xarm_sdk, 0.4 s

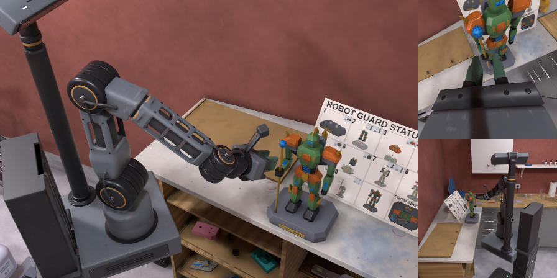R 435 -135 306, 86 24 -46, 29 -96 3, 23. Base. Camera -2 -905 1121, 26 72 -64, 93 -36 -4
arm.set_servo_cartesian([434.9, -134.5, 306.3, 175.8, -62.8, 20.5])
arm.set_gripper_position(205)
base.move(0.0, 0.0, 0.0)

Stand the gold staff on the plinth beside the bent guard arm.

arm.set_servo_cartesian([372.4, -134.1, 302.2, 180.3, -61.4, 20.5])
arm.set_gripper_position(695)
base.move(0.2, 0.0, 0.0)
